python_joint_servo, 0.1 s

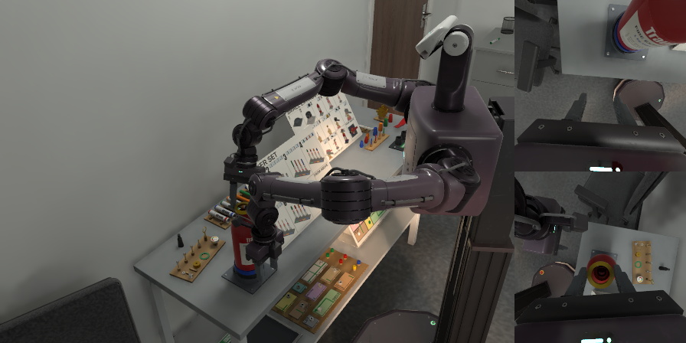R joints 108 0 -106 59 -64 28 -100, 597 95 279, 9 33 -94, 97 -24 0, 49. L joints 111 37 -127 95 -65 15 116, 513 221 150, -1 0 -100, -50 -87 1, 50. Torso joints 726. Base. Camera 332 1135 1084, 17 -82 -54, -99 -16 -7
right.servo_j([1.880, 0.006, -1.846, 1.029, -1.122, 0.486, -1.737])
right.gripper.move(0.049)
left.servo_j([1.940, 0.653, -2.210, 1.660, -1.139, 0.256, 2.018])
left.gripper.move(0.050)
torso.move(0.726)
base.move(0.000, 0.000, 0.000)

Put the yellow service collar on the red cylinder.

right.servo_j([1.872, 0.015, -1.844, 1.036, -1.112, 0.478, -1.737])
right.gripper.move(0.039)
